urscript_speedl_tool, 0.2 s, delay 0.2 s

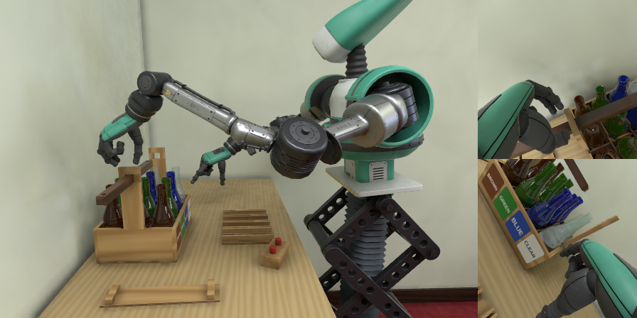R -115 324 1092, -28 95 12, -87 -20 -45, 72, tips 15 -12 123, 15 105 124, 6 44 75, -10 40 66, -22 39 60. L -283 166 760, 0 95 30, 100 0 1, 34, tips 15 -23 124, 23 -72 125, 6 -72 125, -10 -40 64, -22 -39 56. Base. Camera 1238, 0 21 98, 100 1 0

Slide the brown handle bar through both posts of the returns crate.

speedl(in_tool([0.000, 0.000, 0.000, 0.00, 0.00, 0.00]), a=5) # right
rq_move(64) # right
set_thumb([0.000, 0.000, 0.000]) # right
set_index([0.000, 0.000, 0.000]) # right
set_middle([0.000, 0.000, 0.000]) # right
set_ring([0.000, 0.000, 0.000]) # right
set_little([0.000, 0.000, 0.000]) # right
speedl(in_tool([0.168, 0.006, 0.092, 0.01, -0.11, 0.00]), a=5) # left
rq_move(165) # left
set_thumb([0.000, 0.000, 0.000]) # left
set_index([0.000, 0.000, 0.000]) # left
set_middle([0.000, 0.000, 0.000]) # left
set_ring([0.000, 0.000, 0.000]) # left
set_little([0.000, 0.000, 0.000]) # left
set_base([0.000, 0.000, 0.00])
